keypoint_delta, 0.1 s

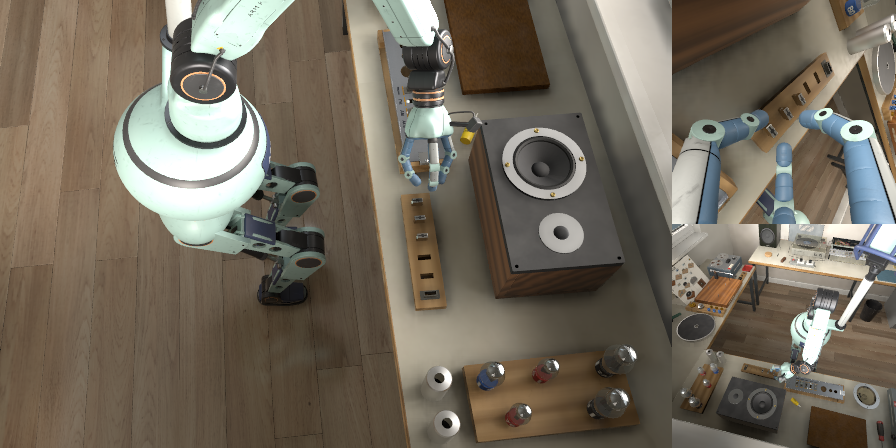R 163 1109 625, 5 72 -69, -84 -34 -42, 37, tips 0 -26 147, 23 13 147, -23 13 146. Base. Camera 1202, -2 90 43, 100 2 0

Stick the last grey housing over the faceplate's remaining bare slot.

R503501438503500500496496496t500500500i500500500m500500500 B500500500
